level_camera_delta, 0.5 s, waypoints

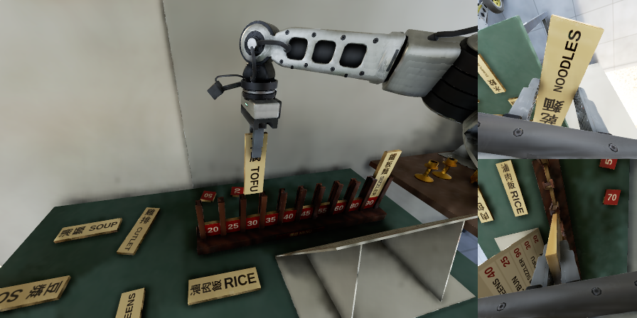R 38 202 375, 0 100 0, -20 0 98, 10. L -671 261 -41, 7 98 20, -95 0 32, 49. Base. Camera 499, 0 51 86, 100 0 0

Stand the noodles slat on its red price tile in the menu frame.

R501536498501500501491 L500500500500500500487 B500500500
